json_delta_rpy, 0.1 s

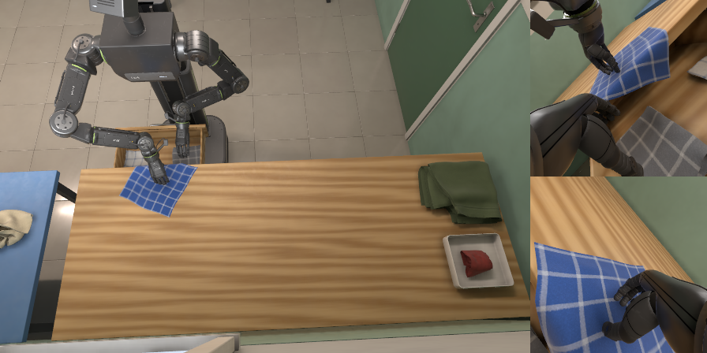R 453 5 792, -1 0 -100, 95 32 -1, 34, tips 13 16 104, 17 64 105, 3 63 105, -11 59 103, -23 61 92. L 299 71 762, 14 -1 -99, -98 11 -14, 75, tips 12 5 105, 18 -83 106, 4 -83 105, -11 -83 102, -23 -82 89. Base. Camera 1063 432 2217, -38 2 -92, 5 100 0

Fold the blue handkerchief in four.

{"right": {"position": {"x": 0.0, "y": 0.8, "z": -0.1}, "rotation": {"roll": -0.4, "pitch": 0.3, "yaw": 1.5}}, "left": {"grip": 0.92}}
